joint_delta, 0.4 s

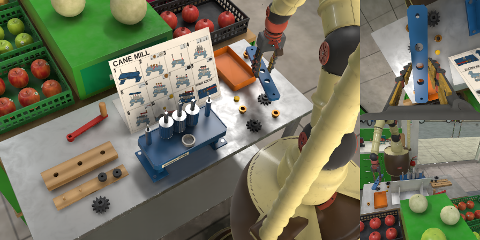R joints 32 24 36 88 0 32 -11, 512 -304 157, 0 -1 -100, 36 93 -1, 45. Torso joints 312. Base. Camera -171 591 1233, 48 -36 -80, -56 -83 3

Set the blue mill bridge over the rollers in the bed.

R423401500581501520722490 B500500500
